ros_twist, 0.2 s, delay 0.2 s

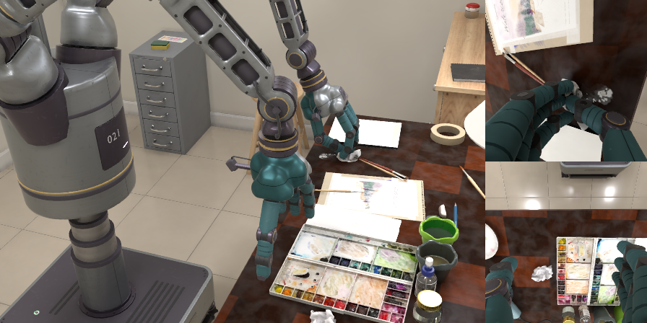R 744 -216 164, 0 0 -100, 0 100 0, 202, tips 0 -119 232, 37 117 234, 0 117 235, -37 117 234. L 749 441 33, 43 1 -90, -90 -3 -43, 0, tips 0 14 231, 37 3 231, 0 -13 237, -37 3 231. Camera 1090 -1214 1017, -34 78 -52, 93 36 -5

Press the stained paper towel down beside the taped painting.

right_twist: {linear: {x: 0.000, y: 0.000, z: 0.000}, angular: {x: 0.00, y: 0.00, z: 0.00}}
right_gripper: {position: 0.202}
right_thumb: {thumb_x: 0.000, thumb_y: 0.000, thumb_z: 0.000}
right_index: {index_x: 0.000, index_y: 0.000, index_z: 0.000}
right_middle: {middle_x: 0.000, middle_y: 0.000, middle_z: 0.000}
right_ring: {ring_x: 0.000, ring_y: 0.000, ring_z: 0.000}
left_twist: {linear: {x: 0.001, y: -0.043, z: -0.001}, angular: {x: 0.00, y: 0.00, z: 0.00}}
left_gripper: {position: 0.000}
left_thumb: {thumb_x: 0.000, thumb_y: 0.000, thumb_z: 0.000}
left_index: {index_x: 0.000, index_y: 0.000, index_z: 0.000}
left_middle: {middle_x: 0.000, middle_y: 0.000, middle_z: 0.000}
left_ring: {ring_x: 0.000, ring_y: 0.000, ring_z: 0.000}
